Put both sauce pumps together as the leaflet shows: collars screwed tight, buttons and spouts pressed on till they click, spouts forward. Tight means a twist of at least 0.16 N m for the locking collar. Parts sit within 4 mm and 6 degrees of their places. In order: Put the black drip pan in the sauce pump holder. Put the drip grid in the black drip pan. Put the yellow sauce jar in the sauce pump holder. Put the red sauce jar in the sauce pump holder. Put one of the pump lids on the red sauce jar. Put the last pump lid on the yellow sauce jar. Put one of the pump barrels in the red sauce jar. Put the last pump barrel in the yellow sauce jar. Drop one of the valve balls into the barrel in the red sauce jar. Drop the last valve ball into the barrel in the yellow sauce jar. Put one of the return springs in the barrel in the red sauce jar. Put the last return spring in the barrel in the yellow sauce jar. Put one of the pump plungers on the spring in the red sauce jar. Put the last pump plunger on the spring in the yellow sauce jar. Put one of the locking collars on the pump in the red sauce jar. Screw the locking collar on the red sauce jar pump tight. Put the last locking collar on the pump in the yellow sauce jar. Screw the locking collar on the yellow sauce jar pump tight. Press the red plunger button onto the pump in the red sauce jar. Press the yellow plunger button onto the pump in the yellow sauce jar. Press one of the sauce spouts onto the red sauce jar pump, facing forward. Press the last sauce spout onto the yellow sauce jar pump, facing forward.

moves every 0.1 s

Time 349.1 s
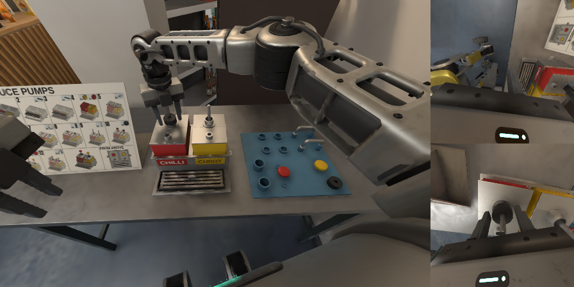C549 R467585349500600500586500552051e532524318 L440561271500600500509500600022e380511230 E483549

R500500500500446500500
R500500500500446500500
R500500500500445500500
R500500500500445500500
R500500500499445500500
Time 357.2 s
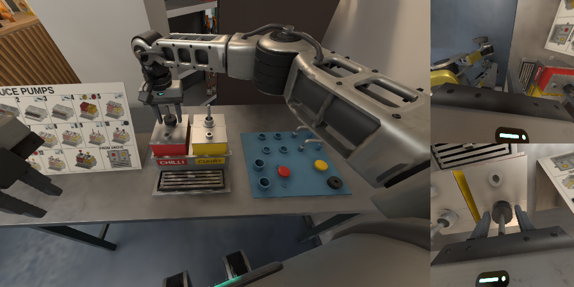C549 R467586349500600500400500491052e532527318 L440560271500600500509500600022e380511230 E483549

R500500500500489500500
hold
hold
R500500500500501500460
R500500500500500500460
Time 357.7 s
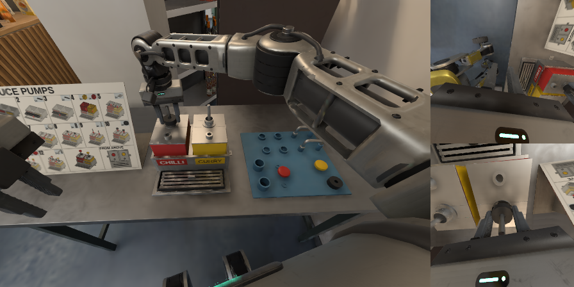C549 R467586349500600500402500481041e532527318 L440560271500600500509500600022e380511230 E483549

R500500500500500500460
hold
R500500500500504500500
R500500500500523500500
R500500500500544500500
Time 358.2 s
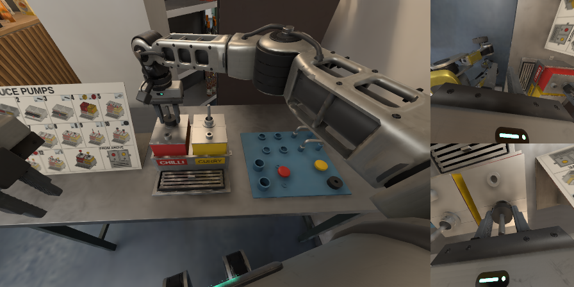C549 R467586349500600500400500505041e532527318 L440560271500600500509500600022e380511230 E483549

R500500500500552500500
R500500500500554500500
R500500500500554500500e498495500
R500500500500554500500
R500500500500555500500
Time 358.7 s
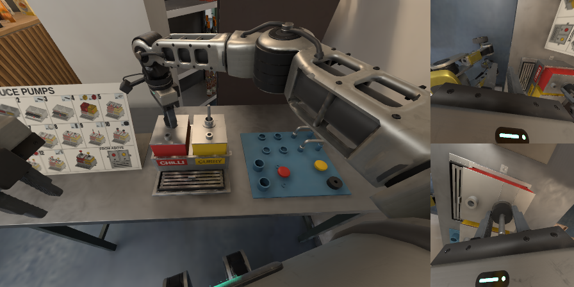C549 R467586349500600500444500583041e532526318 L440561271500600500509500600022e380511230 E483549

R500500500500555500500
R500500500500554500500
R500500500500554500500
R500500500500554500500
R500500500500554499500
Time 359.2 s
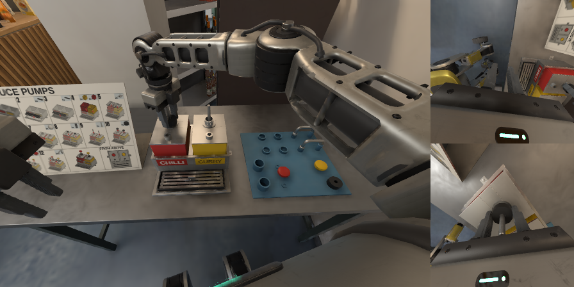C549 R467586349500600500552500585041e532525318 L440561271500600500509500600022e380511230 E483549

R500500500500554499500
R500500500500555500500
R500500500500555500500
R500500500500552500500
R500500500500544500500
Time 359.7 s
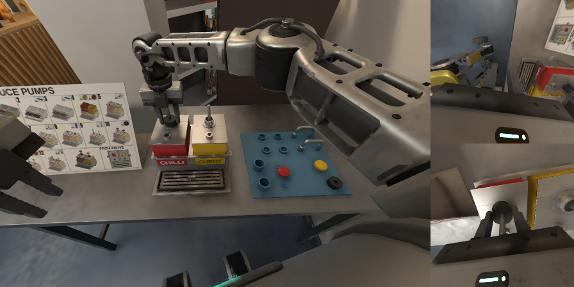C549 R467586349500600500599500510041e532524318 L440561271500600500509500600022e380511230 E483549

R500500501500535499500
R501500501500531499500
R501500501500530500500
R499500500500531500500
R499500500500531500500
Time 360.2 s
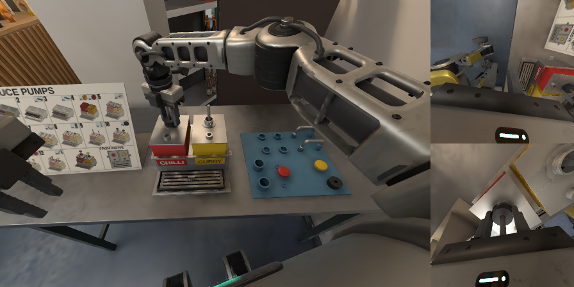C549 R467586349500600500586500449041e531524318 L440561271500600500509500600022e380511230 E483549

R498500499500533500500
R498500500500531500500
R498500500501519500500
R499500501501508501500
hold
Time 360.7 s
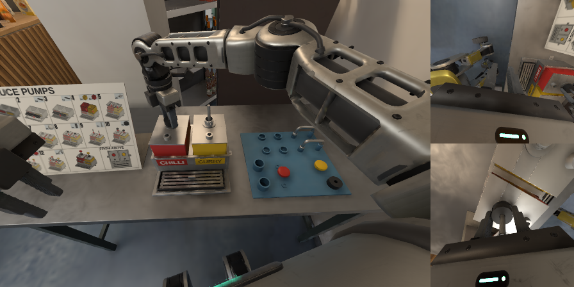C549 R467586349500600500565500424041e532523318 L440561271500600500509500600022e380511230 E483549

hold
R499500502500499500500
R499500502500496500500
hold
hold
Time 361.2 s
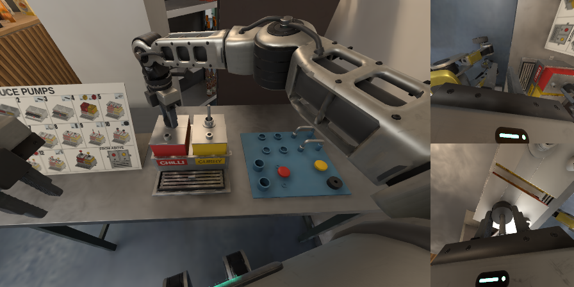C549 R467586349500600500567500426040e531524317 L440561271500600500509500600022e380511230 E483549

hold
hold
hold
R500500501500499500517
hold
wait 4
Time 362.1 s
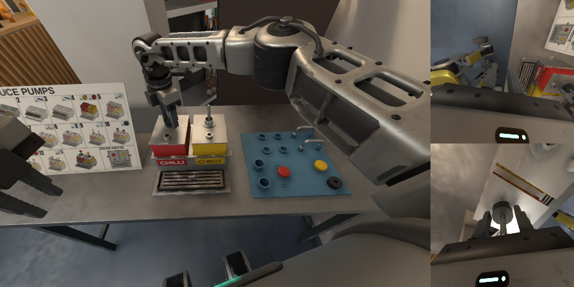C549 R467586349500600499568500426057e531524317 L440561271500600500509500600022e380511230 E483549

hold
hold
R500495499
R500486499
R500474500
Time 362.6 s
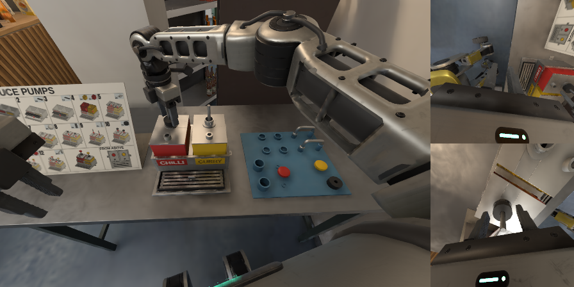C549 R467582349500600500568500426057e531522317 L440561271500600500509500600022e380511230 E483549

R500463500
R501458500500499500500
R503458499500498500500
R511467497500494500500
R522482494500488500500
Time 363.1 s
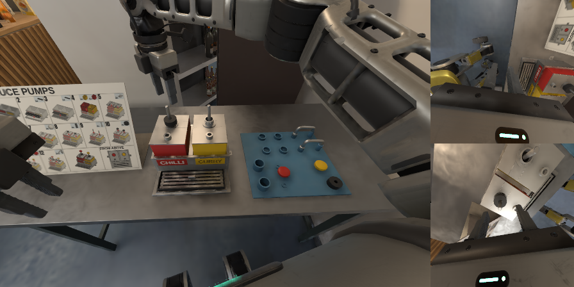C549 R471562348500600500573500432057e534512317 L440561271500600500509500600022e380511230 E483549

R534497491500481500500
R546508488500474500500e555496508
R554514485499470500500
R558516484499468500500
R559517484499467500500
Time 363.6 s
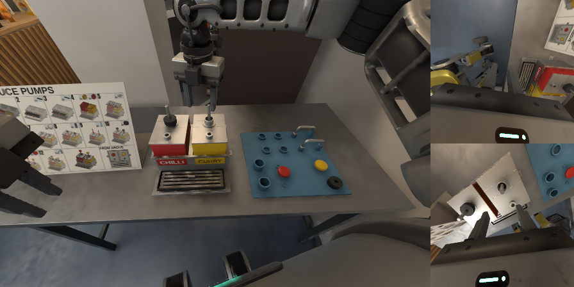C549 R498567341499600500597501478057e564511320 L440560271501600500509500600022e380511230 E483549

R559517484499466499500
R559517483500466499500
R559517483500467500500
R558517484499467500500
R558517484499467499500
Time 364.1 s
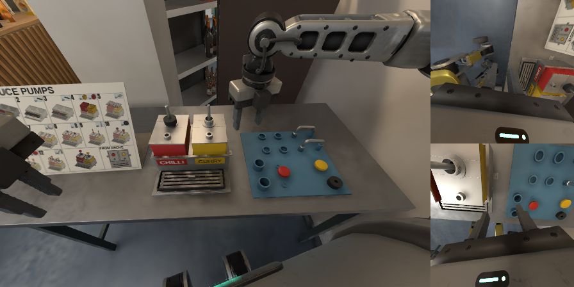C549 R530576332499600501591500541057e596518310 L440560271501600500509500600022e380511230 E483549

R558517484499467499500
R558517484499467500500
R558516484500467500500
R558516484500467499500
R558516484500467499500
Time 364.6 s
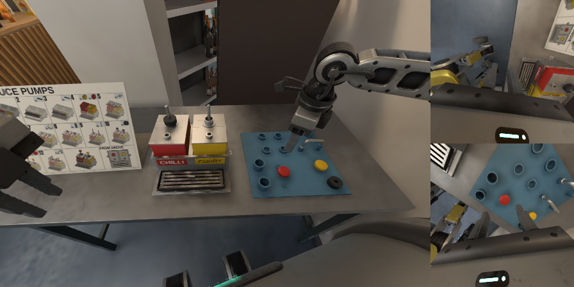C549 R563585324500600500550500587057e621526286 L440560271501600500509500600022e380511230 E483549

R558516484499466500500
R558516484499466500500
R557516484500467500500e513509445
R555516485500468500500e509509449
R551517487500470500500e504506459
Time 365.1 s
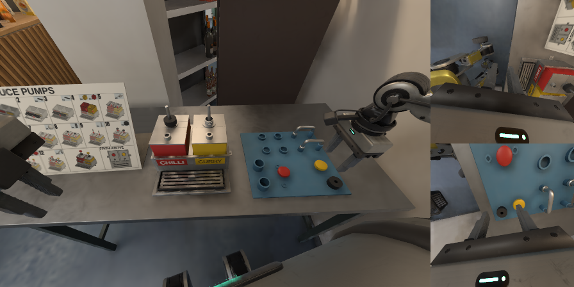C549 R591593316499600500496500600057e631532256 L440561271500600500509500600022e380511230 E483549

R541522489500476499500e501503472
R527529493500484499500
R514529496500491500500
R505523499
R501514500
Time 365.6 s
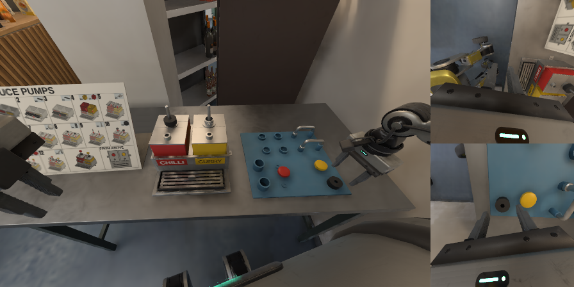C549 R605608312499600500469500595057e632532249 L440561271500600500509500600022e380511230 E483549

R500506500
hold
hold
hold
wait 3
R502508501
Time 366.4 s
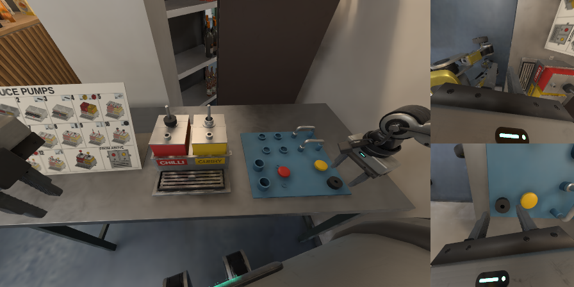C549 R605609312500600500470500595057e632531249 L440561271500600500509500600022e380511230 E483549

R504517501
R504526501
R503530500e499502512
R502524500
R500514500
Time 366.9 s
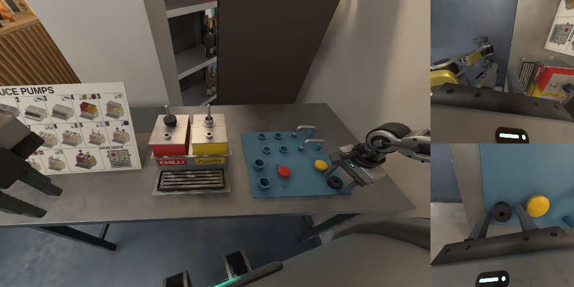C549 R606621313500600500470500595057e631531255 L440560271500600500509500600022e380511230 E483549

R500506499
R500502500
hold
R500500500
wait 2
R500500500500500500460
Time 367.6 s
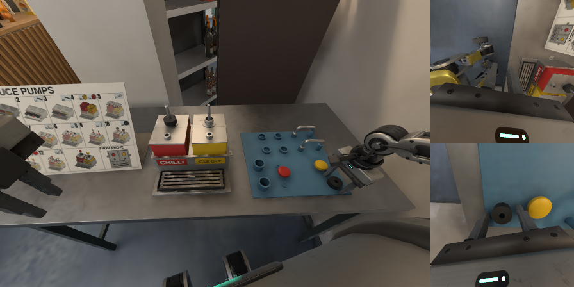C549 R606623313500600500470500595057e631531256 L440560271500600500509500600022e380511230 E483549

R500500500500500500460
R500500500500500500460
R500500500500500500490
R500495500500500500490
R500486500500500500490
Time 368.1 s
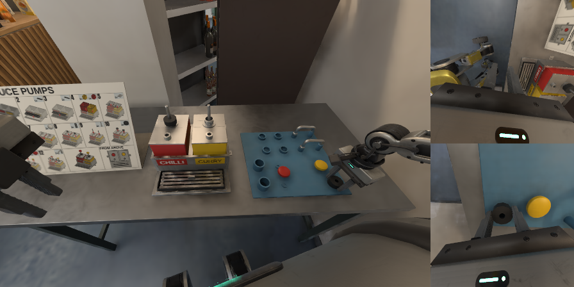C549 R606621312500600500470500595040e631531255 L440560271500600500509500600022e380511230 E483549

R495473502500498500500
R488459504500494500500
R477454509500487500500e500502500
R464460514500480500500
R454467517499475500500
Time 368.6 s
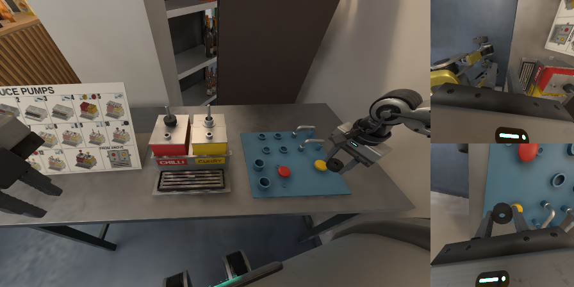C549 R594600317500600500448500585040e631531255 L440560271500600500509500600022e380511230 E483549

R449473519499472500500
R447475520500471500500
R446476520501471500500
R447476520500471500500
R447476520500471500500e472486551
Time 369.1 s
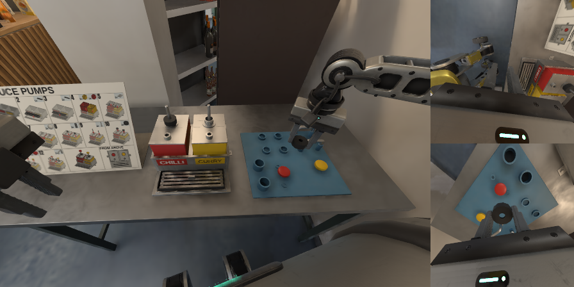C549 R564586328500600500411501545040e623527282 L440560271500600500509500600022e380511230 E483549

R447476520500471501500e468483548
R447476520500471501500e463482545
R447476520500472501500
R447477520500472500500
R447477520500471500500
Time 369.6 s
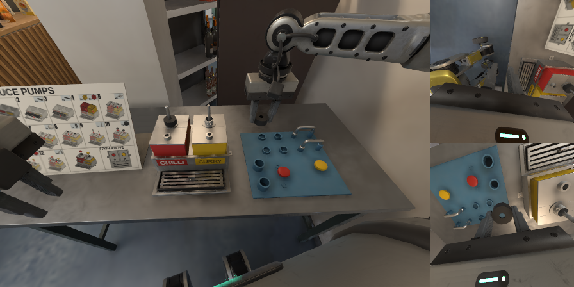C549 R537575338500600500400500496040e602518306 L440561271500600500509500600022e380511230 E483549

R447476520500471501500
R447476519501471501500
R447476520501471501500
R449477519500472500500e447487514
R452478518500474500500
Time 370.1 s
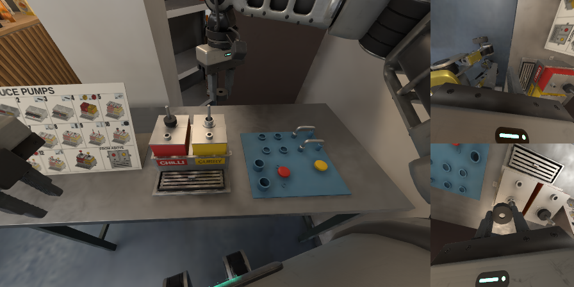C549 R508561348500600499417500444040e573512319 L440561271500600500509500600022e380511230 E483549

R462486514501479500500
R475498510501486500500
R487508506501493501500
R495514503
R500512501500499500500
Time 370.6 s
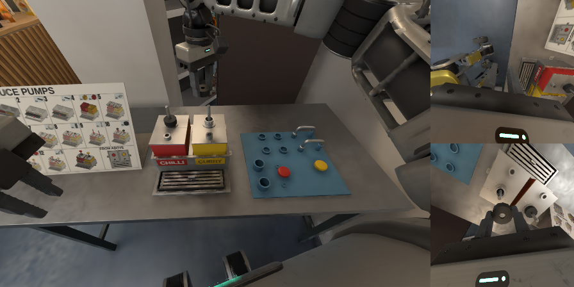C549 R495562353500600500432500426040e560512321 L440561271500600500509500600022e380511230 E483549

R501506500
hold
hold
hold
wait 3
R505508496
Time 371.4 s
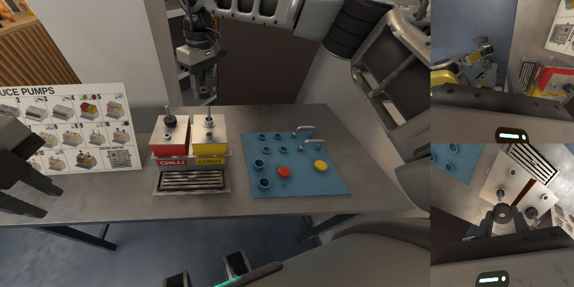C549 R496563353500600500433500426040e560513321 L440561271500600500509500600022e380511230 E483549

R509517493
R509521493
R506520495
R503515497
R501507499
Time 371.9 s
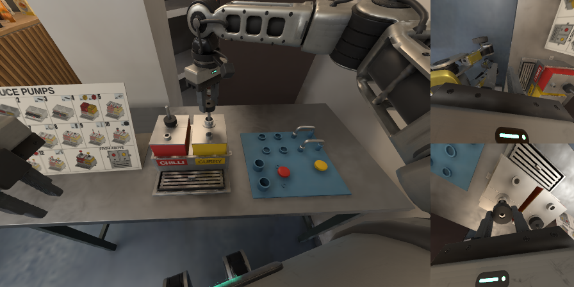C549 R499572350500600500433500426040e565517321 L440561271500600500509500600022e380511230 E483549

R500505500
R500506500
R500505500
hold
hold
hold
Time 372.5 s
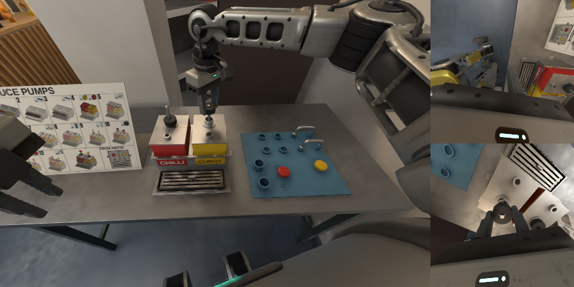C549 R499575350500600500433500426040e565518321 L440561271500600500509500600022e380511230 E483549

R500505500
R500511500
R500517500
R500519500
R500516500
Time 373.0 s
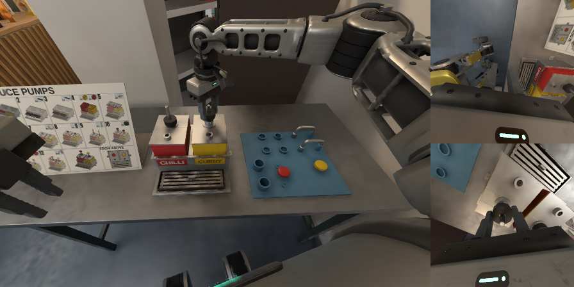C549 R499581350500600500433500426040e565522322 L440561271500600500509500600022e380511230 E483549

R500511500
R500506500
hold
hold
R499501500500524500500e501496499
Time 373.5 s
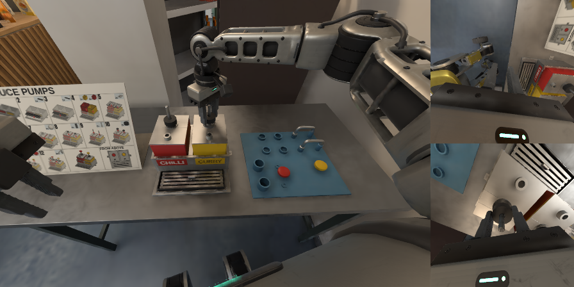C549 R499584350500600500433500426040e565523322 L440561271500600500509500600022e380511230 E483549

R499501500500548500500
R500501500500556500500
R500501500501557500500
R500501500501557500500
R500501500500556500500
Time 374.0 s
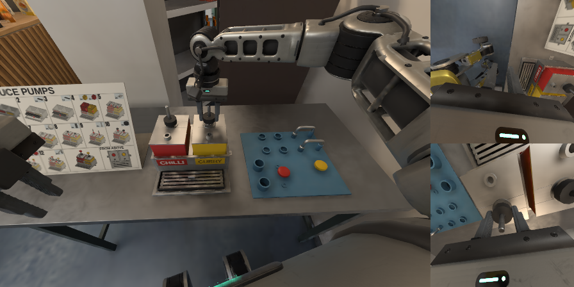C549 R499584350500600500402500518040e565521322 L440561271500600500509500600022e380511230 E483549

R500501500500556500500e501495499
R500501500500557500500
R500501500501557500500
R500501500500557499500
R500501500500557499500
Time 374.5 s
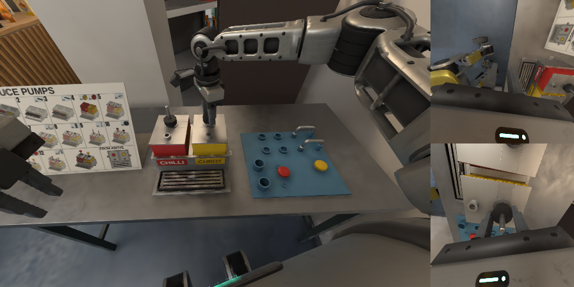C549 R499584350500600500469500595040e565520321 L440561271500600500509500600022e380511230 E483549

R500501500500556500500
R500501500500556500500e500494499
R500501500500557499500
R500501500500557499500
R500501500500557500500
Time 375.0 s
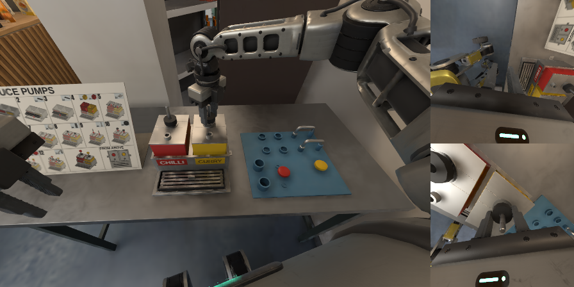C549 R499584350500600500561500579040e565517321 L440560271500600500509500600022e380511230 E483549

R500501500500557500500
R500501500500557499500
R500501500500556499500
R500501500500556500500e498493499
R500501500500557500500
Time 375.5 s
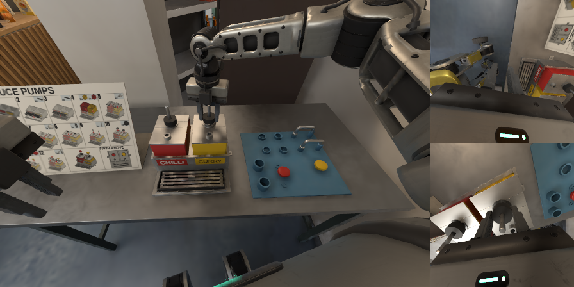C549 R499584350500600501596500473040e564515321 L440560271500600500509500600022e380511230 E483549

R500501500499557500500
R500501500499557500500
R500501500500557500500
R500501500500556500500
R500501500500552500500
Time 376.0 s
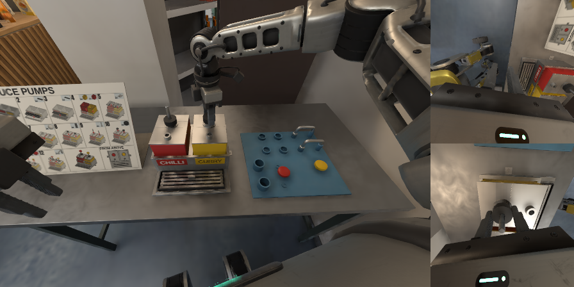C549 R499584350500600501521501402040e563513321 L440561271500600500509500600022e380511230 E483549

R500501500499533500500
hold
R500501500500502500500
hold
hold
